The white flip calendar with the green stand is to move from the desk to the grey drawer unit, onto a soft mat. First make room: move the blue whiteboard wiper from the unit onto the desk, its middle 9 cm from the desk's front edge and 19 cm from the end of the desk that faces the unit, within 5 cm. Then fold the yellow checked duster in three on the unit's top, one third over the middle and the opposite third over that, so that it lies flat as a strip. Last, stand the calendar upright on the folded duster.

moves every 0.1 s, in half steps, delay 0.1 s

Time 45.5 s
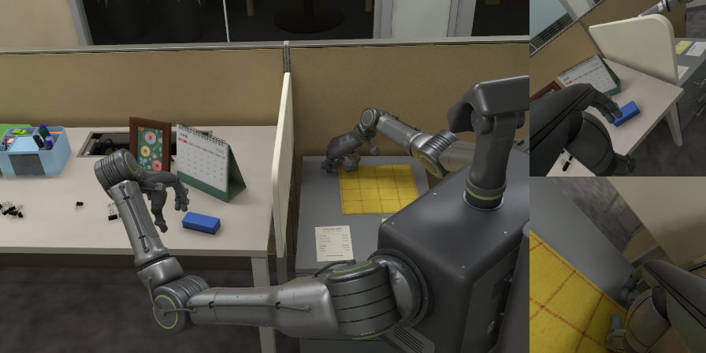C538 R543826674503598517400503503012t520535628i521577629m508552588r488548578l474547571e604754595 L423752543507600496460499409066t518487648i528403649m508403649r488452579l475453571e439745464

R514506494i500496501
R514506494
R514506494t500501500i500497501
R514506494t500502500i500497501
R516506495t500503500i500497501
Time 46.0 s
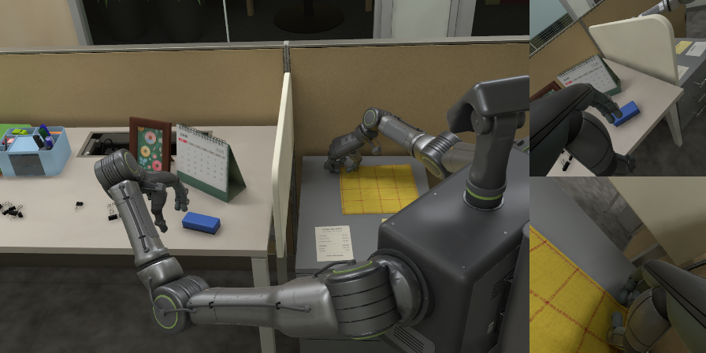C538 R544826674503598517400503503006t520538628i521573628m508552588r488548578l474547571e605755595 L423752543507600496460499409066t518487648i528403649m508403649r488452579l475453571e439745464

R515506497t500503500i500496501
Rt500503500
Rt500503500i500496501
R509506496t500503500i500496501
R509502496t500503500
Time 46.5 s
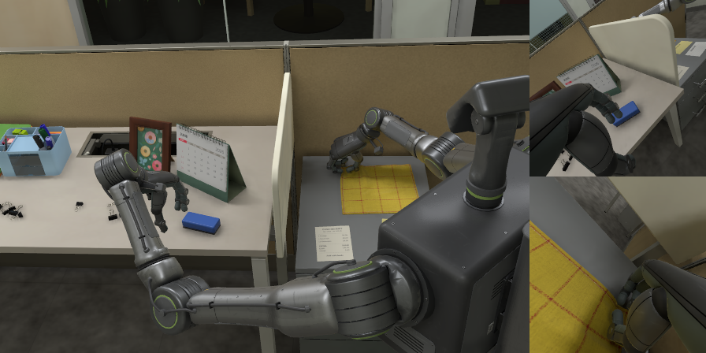C538 R545826674503598517400503503000t520542628i522569629m508552588r488548578l474547571e607755595 L423752543507600496460499409066t518487648i528403649m508403649r488452579l475453571e439745464

R513486493501500503500t500504500i500496501
R518466491501500507500t500504500i500496501
R524444483502500519500t500504500i500495500
R528428476502500530500t500504500i501495499
R536426465501500537500t500504500i501495499
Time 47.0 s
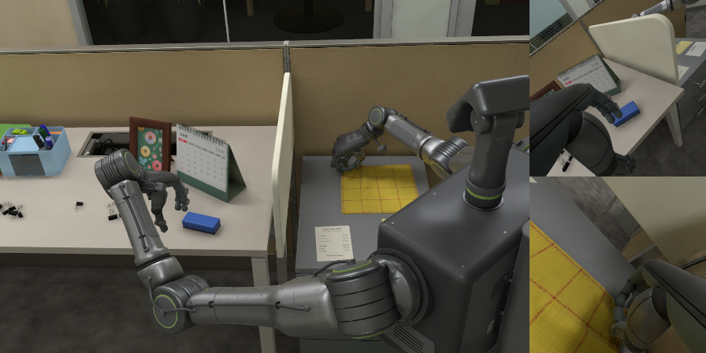C538 R548822673500598518400499503000t520547628i522563630m508552588r488548578l474547571e613759593 L423752544507600496460499409066t518487648i528403649m508403649r488452579l475453571e439745464

R543430459501500537500t500504500i501495499
R555446454499500533500t500505499
R563464456501500530500t500502498i500497498
R572492465499500524500t501506496i501494495m500500498r500501498l501500498
R576518478499500520500t502510494i502490493m500500496r500500496l501500497
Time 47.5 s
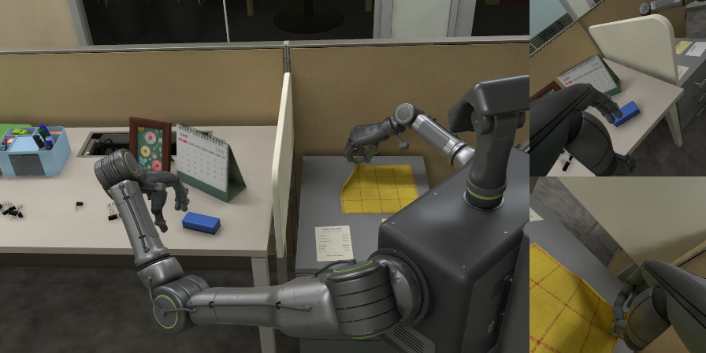C538 R556810666477596519403477503000t520549629i522562632m508552588r488548578l474547571e637768588 L423752543507600496460499409066t518487648i528403649m508403649r488452579l475453571e439745464

R572536499499500515500t502511494i502489493
R568546517501500512500m500500496r500500497l501501497
R559548535m500500496r500500497l501501497
R554548543500500504500m500500496r500500497
R543540547i498490493m500500496r500501497l500500497
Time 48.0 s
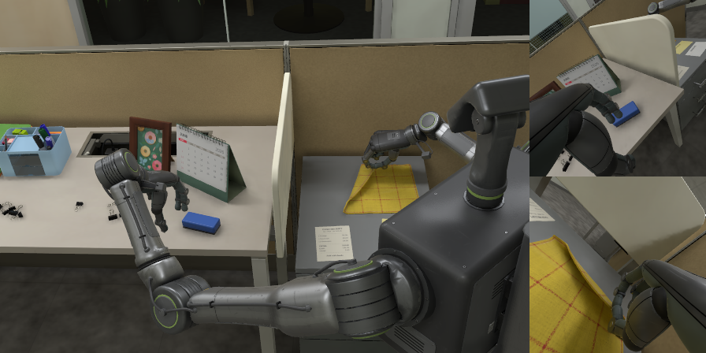C538 R569816667467593518406466503000t523549629i527561631m508552583r488548574l475548567e648769585 L423752544507600496460499409066t518487648i528403649m508403649r488452579l475453571e439745464

R534532542501500503500m500500496r500501497l500500497
R522520527r500501497
Rm500500497r500501497l500501497
Rm500501497
Rr500501498
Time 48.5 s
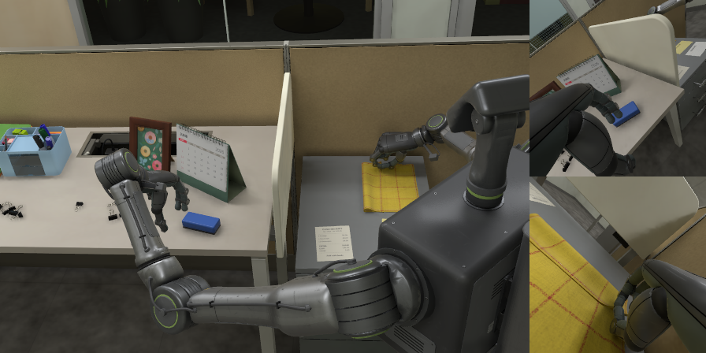C538 R575823674465592518407464503000t520549629i523562631m508552577r488549569l474548563e642764590 L423752544507600496460499409066t518487648i528403649m508403649r488452579l475453571e439745464

Rm500502499r499502499l500501499
Rr499502499
R505488498499504497500
R515472497499510497500r500501499
R522474496499512497500
R523492494
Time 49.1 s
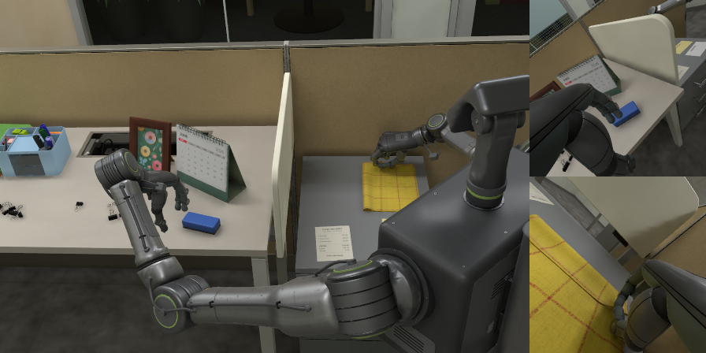C538 R576822675467592519406465505000t520549629i523562631m508554575r488551567l474550561e644764589 L423752544507600496460499409066t518487648i528403649m508403649r488452579l475453571e439745464

R518510496
R508512497500502500500
R504506497
hold
hold
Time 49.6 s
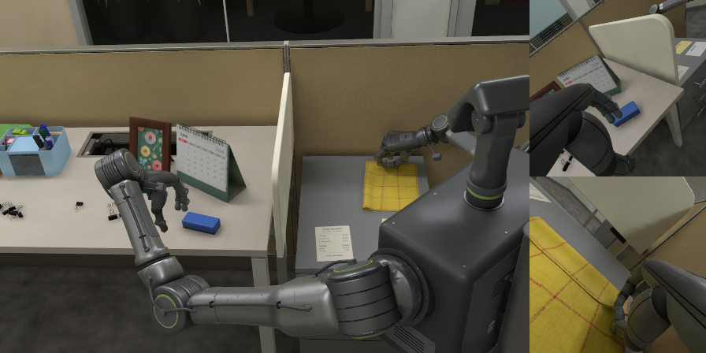C538 R579822674468593520406466508000t520549629i523562631m508554575r488551567l474550561e648766588 L423752544507600496460499409066t518487648i528403649m508403649r488452579l475453571e439745464

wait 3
Rt502508495i501492494m500499501r500500501l500500501
Rt501499498i500502497m500498505r500497503l501499502
Rt501488499i498514499m500498510r500499506l501498505
Rt501484502i498515500m500499511r500498507l501498505
Rt500485503i498514501
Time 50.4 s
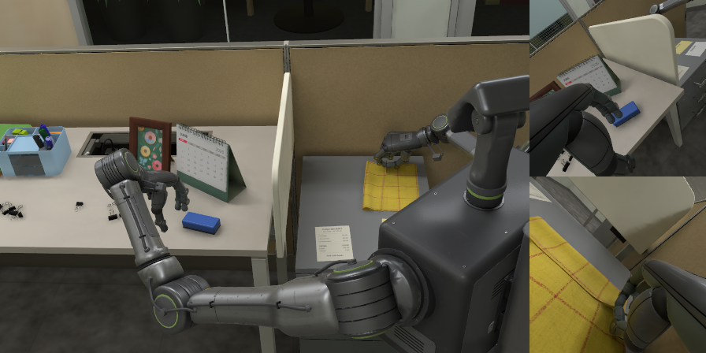C538 R580822674468593520406466509000t520547627i522565629m508552580r488549570l474549563e648766587 L423752544507600496460499409066t518487648i528403649m508403649r488452579l475453571e439745464

Rt500493500r500500502
Rm499500502r500500502l500500502
Rr500500502
Rm500500501r500500502l500500502
Rr500500502l500500502
R499494497r500500502
hold
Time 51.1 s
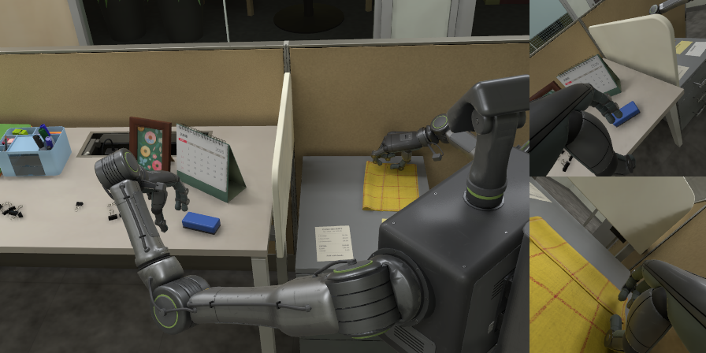C538 R580822674468593520406466509015t520533628i520579630m508552588r488549577l474547569e648766587 L423752544507600496460499409066t518487648i528403649m508403649r488452579l475453571e439745464

R500480496r500499501l501499501
R502458492r500499501
R508446475497500496500
R518450444494500490500l500500501
R525466416489500486500
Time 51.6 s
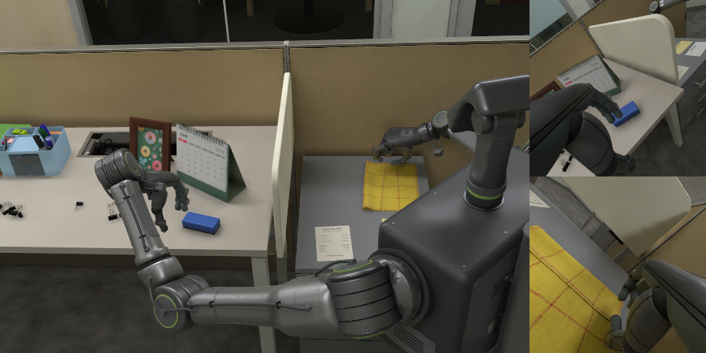C538 R580816672469593519406467509015t520533628i520579630m508552588r488548579l475546570e651765587 L423752544507600496460499409066t518487648i528403649m508403649r488452579l475453571e439745464

R534482394487500482500
R536494381485500481500
R539500376483500480500
R538502373483500480500
R538504373483500480500
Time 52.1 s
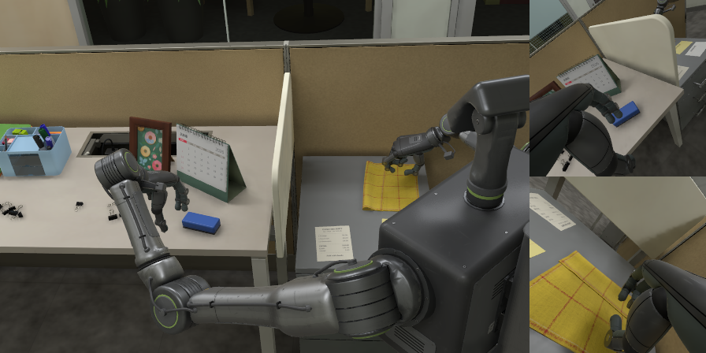C538 R588814651482598511403481512015t520533628i520579630m508552588r488548579l474547571e669769577 L423752544507600496460499409066t518487648i528403649m508403649r488452579l475453571e439745464

R536514381483500480500
R531536399486500484500
R523554424488500487500
R515560454
R506550479
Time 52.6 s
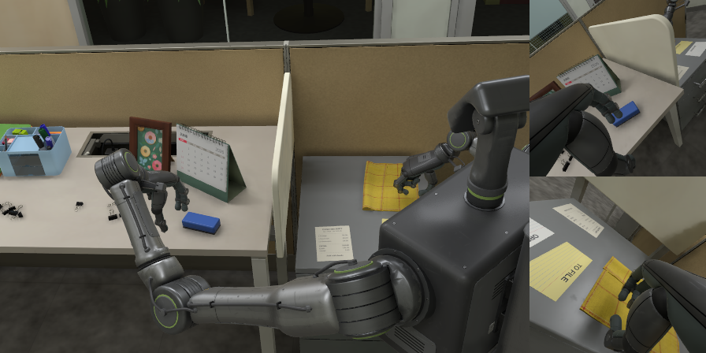C538 R595820630494600502401494513015t520533628i520579630m508552588r488548579l474547571e680772567 L423752544507600496460499409066t518487648i528403649m508403649r488452579l475453571e439745464

R502532492
hold
hold
hold
R498502499t500502501i500497500
R494504499t501504501i501495500
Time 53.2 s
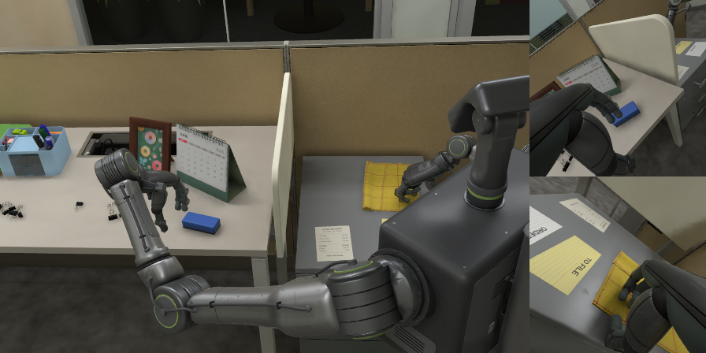C538 R596826628495600501401495513014t520533627i520579630m508552588r488548579l474547571e678775564 L423752544507600496460499409066t518487648i528403649m508403649r488452579l475453571e439745464

R492504498t500504501
R491504500i500495500
R491504500i500495500
R491502500
R492502498t500501501i500496501
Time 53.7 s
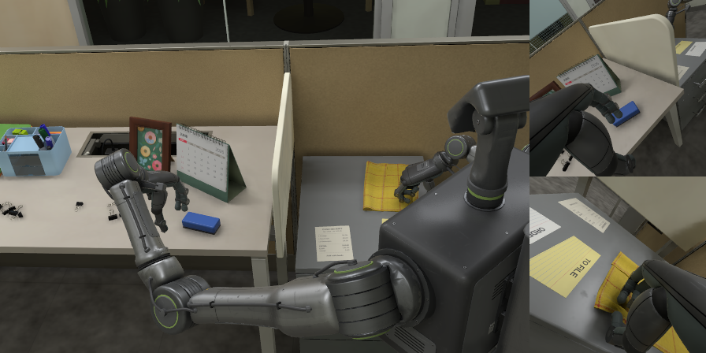C538 R594826629495600501401495513006t520538627i521572629m508552588r488548579l474547571e677776564 L423752543507600496460499409066t518487648i528403649m508403649r488452579l475453571e439745464

R494502499t500502501i500496501
R492502498t500502501i500496501
R494504499t500503501i500496501
R496504500t500503501i500496501
R498504499t500503501i500496501
